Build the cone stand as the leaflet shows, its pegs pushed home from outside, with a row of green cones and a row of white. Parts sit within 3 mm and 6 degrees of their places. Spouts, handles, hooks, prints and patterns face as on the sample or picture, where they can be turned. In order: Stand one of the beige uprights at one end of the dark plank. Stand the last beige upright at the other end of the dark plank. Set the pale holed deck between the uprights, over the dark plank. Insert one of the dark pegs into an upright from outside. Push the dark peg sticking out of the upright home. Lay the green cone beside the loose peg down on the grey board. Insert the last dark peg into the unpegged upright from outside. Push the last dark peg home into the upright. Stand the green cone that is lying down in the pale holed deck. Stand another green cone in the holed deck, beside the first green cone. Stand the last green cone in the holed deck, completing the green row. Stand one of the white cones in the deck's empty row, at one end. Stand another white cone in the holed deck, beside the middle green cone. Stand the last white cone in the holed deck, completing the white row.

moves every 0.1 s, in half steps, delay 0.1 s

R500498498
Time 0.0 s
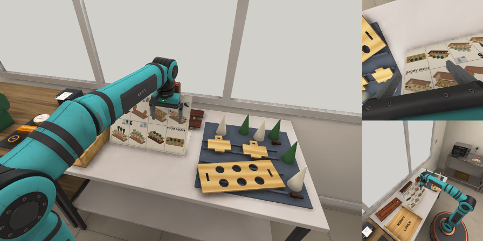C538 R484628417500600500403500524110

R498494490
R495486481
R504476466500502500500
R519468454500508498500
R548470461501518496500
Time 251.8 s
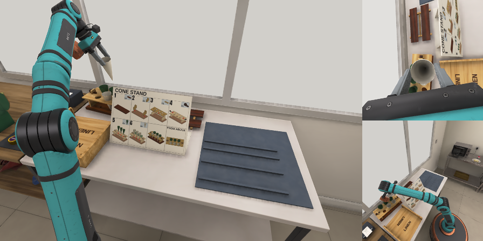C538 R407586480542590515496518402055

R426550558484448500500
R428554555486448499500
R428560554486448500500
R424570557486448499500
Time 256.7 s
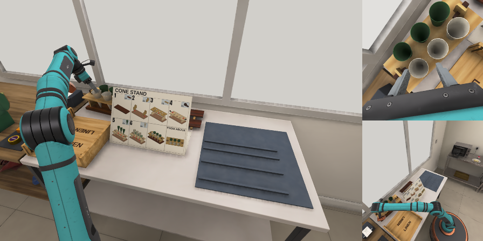C538 R372635503528593525559504420064

R524418393511496526540
R522426399509496524526
R519436409507496520500
R514452433
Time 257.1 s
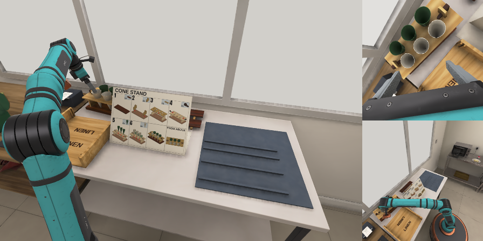C538 R375623488515594531560516421110

R511466453502498507500
R506480472
hold
hold
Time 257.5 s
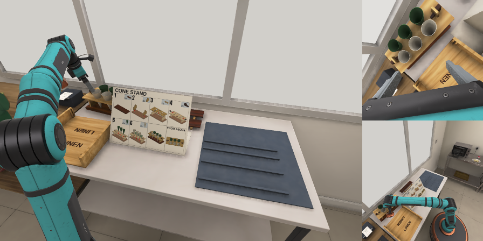C538 R377618481511594532560520422110

hold
hold
hold
hold
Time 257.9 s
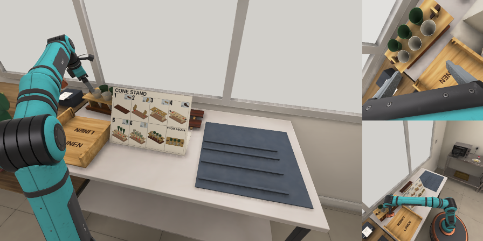C538 R377618480511594532560520422110

hold
hold
hold
hold
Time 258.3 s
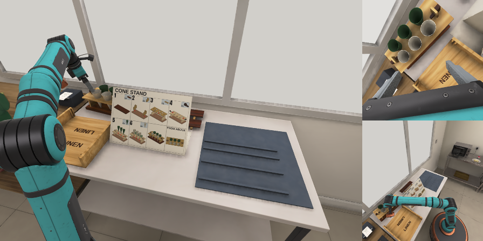C538 R377618480511594532560520422110

done
